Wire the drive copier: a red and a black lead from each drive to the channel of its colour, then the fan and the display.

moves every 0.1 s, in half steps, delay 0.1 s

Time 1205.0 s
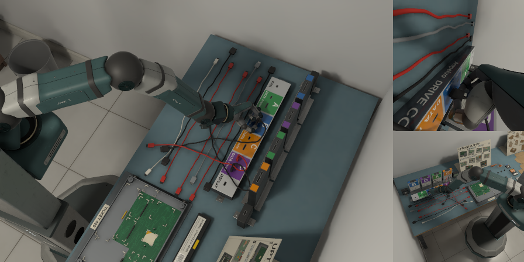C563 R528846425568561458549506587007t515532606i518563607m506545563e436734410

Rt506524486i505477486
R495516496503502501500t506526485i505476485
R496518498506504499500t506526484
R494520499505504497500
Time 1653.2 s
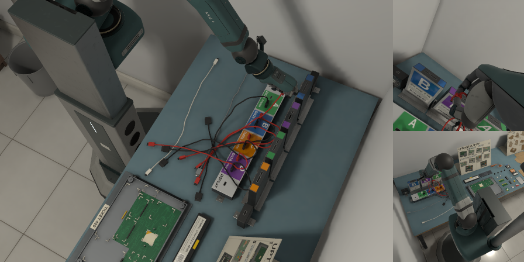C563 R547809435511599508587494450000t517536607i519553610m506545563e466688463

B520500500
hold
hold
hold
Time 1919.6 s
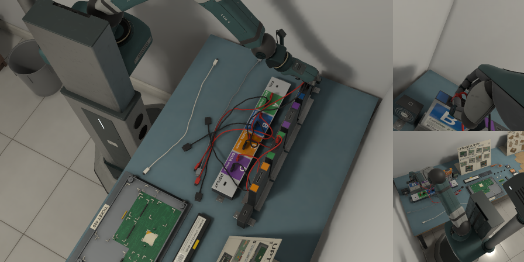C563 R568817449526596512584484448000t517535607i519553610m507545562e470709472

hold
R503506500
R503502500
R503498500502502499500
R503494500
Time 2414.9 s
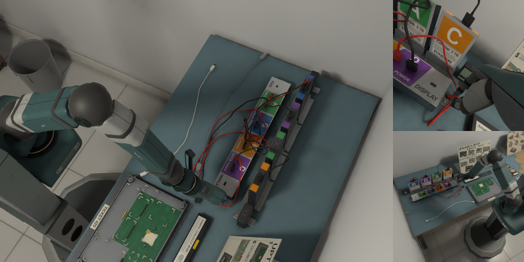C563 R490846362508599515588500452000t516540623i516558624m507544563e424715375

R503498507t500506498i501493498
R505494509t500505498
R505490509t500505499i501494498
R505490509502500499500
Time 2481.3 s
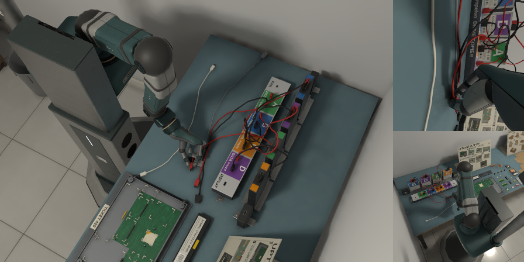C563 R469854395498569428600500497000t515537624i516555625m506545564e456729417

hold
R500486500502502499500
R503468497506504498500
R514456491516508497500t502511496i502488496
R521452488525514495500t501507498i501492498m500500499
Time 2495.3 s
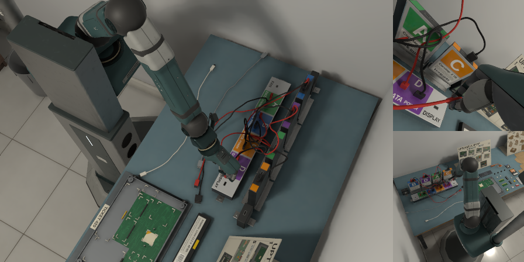C563 R498832374493599491579500439000t513535626i516552626m506544567e444706428

R496536498
R497520500
hold
hold
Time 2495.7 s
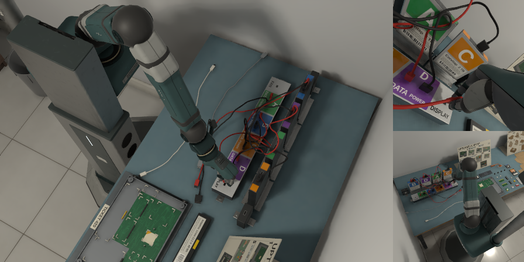C563 R497838374493599491579500438000t513535626i516552626m506544567e446709425

hold
R499502493509512498500
R500506487516522497500
R499508486519522498500
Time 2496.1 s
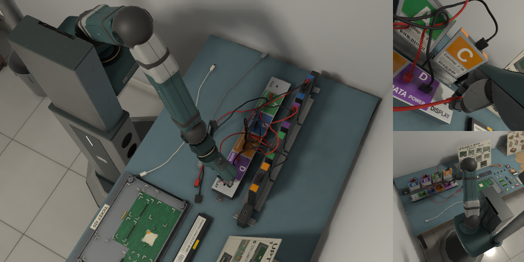C563 R497839373494600497574502432000t513535626i516552626m506544567e446710424

R498510488513520497500
R498512494507512497500
R499512498
R500506500500500500500
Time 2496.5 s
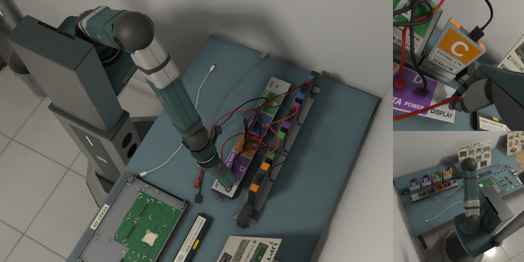C563 R497841372496600505567506426000t513535626i516552626m506544567e446712423

hold
hold
R504494502
R505490503500498500500
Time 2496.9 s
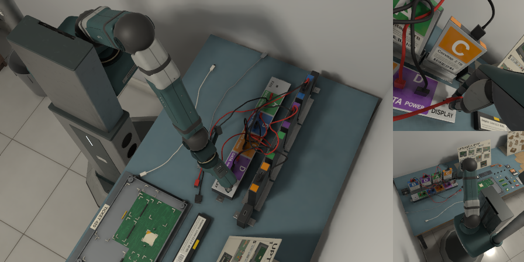C563 R497841372496600504567506426000t513535626i516552626m506544567e446712423

R504494502
R501502502
R500504500
R500504500
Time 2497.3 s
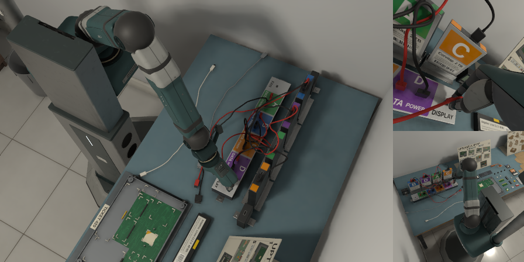C563 R498841372496600504568506427000t513535626i516552626m506544567e447712423

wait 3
R500502500
hold
R500502500
hold
hold
R500500500
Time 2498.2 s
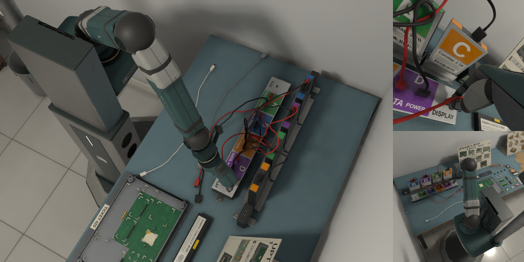C563 R498841372496600504568506427000t513535626i516552626m506544567e447712423

R500498500t503513497i502490497
R500498500t503512497i502491497
R500496500
Ri501491497
hold
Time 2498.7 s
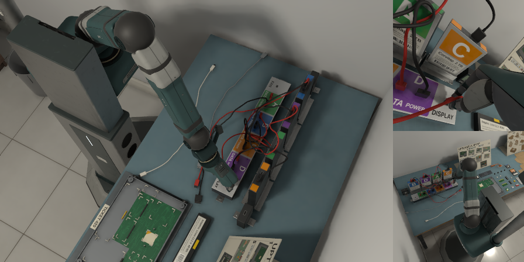C563 R498841372496600504568506427000t513535626i517553626m506544567e446712423

R500502500
R500504500
hold
R500502500
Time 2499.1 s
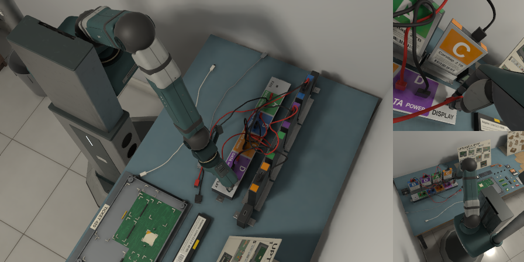C563 R498841372496600504568506427000t513536626i517553626m506544567e447712423

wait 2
R500500500
R501498502
R500496500
hold
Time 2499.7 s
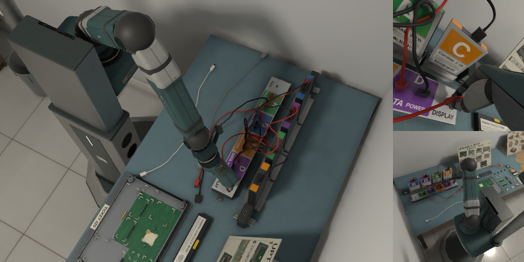C563 R498841372496600504568506427000t513536626i517553626m506544567e447712423

hold
R497498500
R498500501
R500504500
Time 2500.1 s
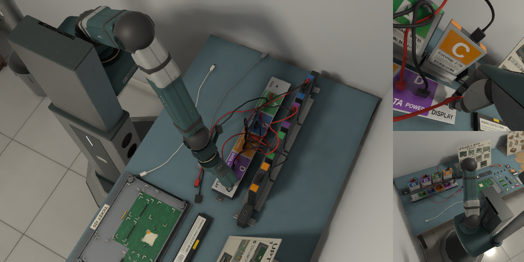C563 R498841372496600504568506427000t513536626i517553626m506544567e446712423

hold
R500504500
hold
hold
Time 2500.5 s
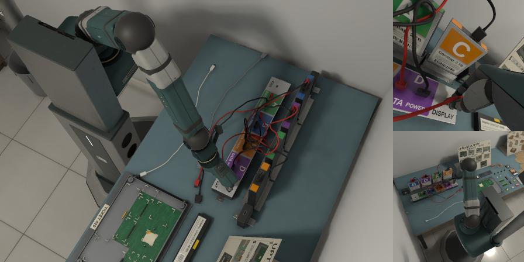C563 R498841372496600504568506427000t513536626i517553626m506544567e447712423

hold
hold
Rt503512497i502489497
R500504500t503513496i502488496m500500499
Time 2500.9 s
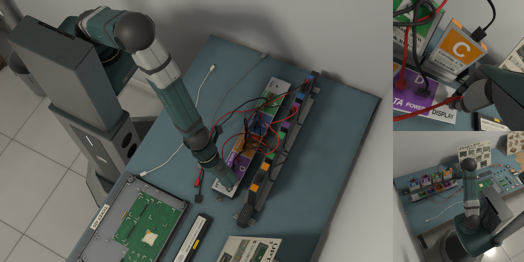C563 R498841372496600504568506427000t513536626i517553626m506544567e447712423

Rt503514496m500500498
hold
Rm500500498
hold
R500500500
R500498500
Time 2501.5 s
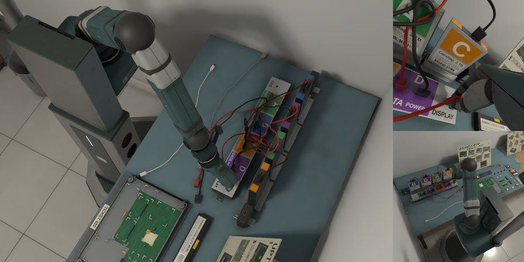C563 R498841372496600504568506427000t513535626i517552626m506544565e447712423

R500498500
R500496500t503512497i501491497
Rt503511497m500500501
Rm500500502
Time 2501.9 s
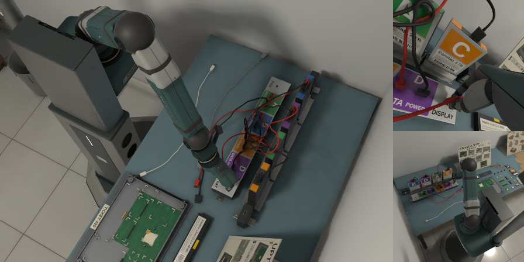C563 R498841372496600504568506427000t513535626i517552626m506544565e446712423

R500502500
Rm500500502
R500504500
hold
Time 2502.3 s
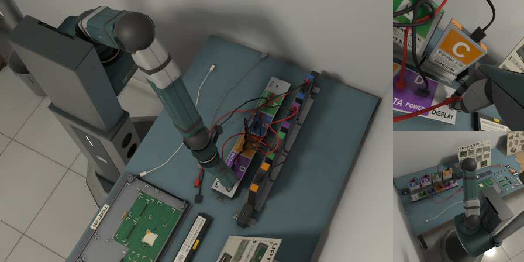C563 R498841372496600504568506427000t513535626i518552626m506544567e447712423

hold
R498504501
hold
R500504500
